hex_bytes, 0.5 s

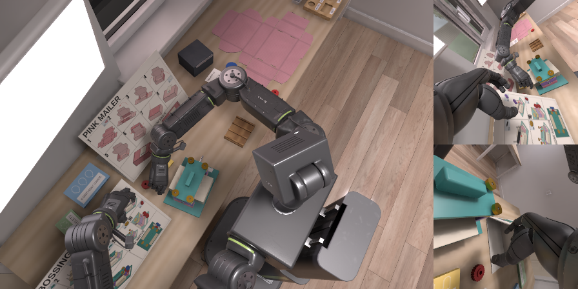R -185 1070 288, -34 93 -12, 17 -7 -98, 35, tips 13 6 105, 13 70 106, 5 37 63, -8 33 55, -18 33 50. L -228 855 160, 0 100 0, -17 0 -99, 40, tips 12 -13 104, 20 -66 105, 6 -66 105, -8 -34 55, -18 -33 50. Base. Camera 1178, 2 92 38, 100 -2 0

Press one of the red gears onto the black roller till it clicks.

6EF63CB047864585E3A0D7FF8328057FD7E77FC7FE8037EA80180D8017FC7F37FD80080080080080080081E800800800800800800800800800800800800800800800800800800
